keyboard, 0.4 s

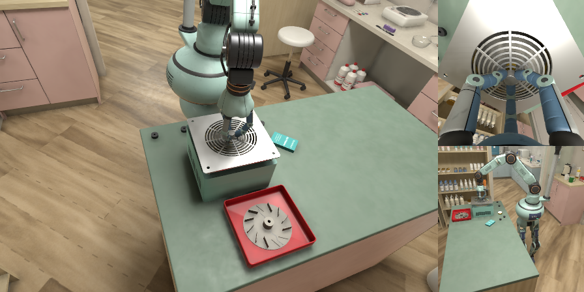R 75 529 540, 0 100 0, 51 0 -86, 17, tips 0 -16 147, 13 8 146, -16 9 147. Base. Camera 1560, 5 74 67, 100 -7 0

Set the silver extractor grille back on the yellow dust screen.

> d1 f2 w1 q1 j3 x15
